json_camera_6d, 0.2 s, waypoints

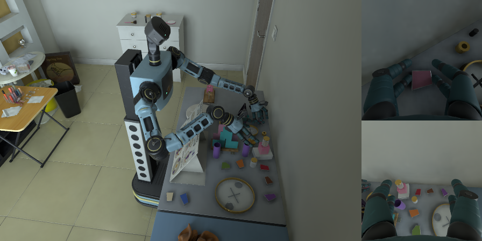R 340 60 1183, 84 44 32, -7 67 -74, 112, tips 19 -66 131, 19 66 131, -19 66 131, -19 -66 131. L 553 -5 1667, 48 84 24, -64 53 -56, 37, tips 19 27 131, 19 -27 131, -19 -28 131, -19 29 131. Base. Camera 1926, -3 -75 -66
{"right": {"position": [0.340, 0.060, 1.183], "rotation": [0.540, -0.600, -0.590, -0.073, 0.665, -0.743], "gripper": 0.112, "thumb": [0.019, -0.066, 0.131], "index": [0.019, 0.066, 0.131], "middle": [-0.019, 0.066, 0.131], "ring": [-0.019, -0.066, 0.131]}, "left": {"position": [0.553, -0.005, 1.667], "rotation": [0.598, -0.112, -0.794, -0.641, 0.528, -0.557], "gripper": 0.037, "thumb": [0.019, 0.027, 0.131], "index": [0.019, -0.027, 0.131], "middle": [-0.019, -0.028, 0.131], "ring": [-0.019, 0.029, 0.131]}, "base": [0.000, 0.000, 0.000]}

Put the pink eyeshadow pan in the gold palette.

{"right": {"position": [0.341, 0.060, 1.183], "rotation": [0.540, -0.600, -0.590, -0.073, 0.665, -0.743], "gripper": 0.112, "thumb": [0.019, -0.066, 0.131], "index": [0.019, 0.066, 0.131], "middle": [-0.019, 0.066, 0.131], "ring": [-0.019, -0.066, 0.131]}, "left": {"position": [0.553, -0.004, 1.668], "rotation": [0.598, -0.110, -0.794, -0.641, 0.529, -0.556], "gripper": 0.001, "thumb": [0.019, 0.017, 0.128], "index": [0.019, -0.012, 0.126], "middle": [-0.019, -0.013, 0.126], "ring": [-0.019, 0.013, 0.126]}, "base": [0.000, 0.000, 0.000]}
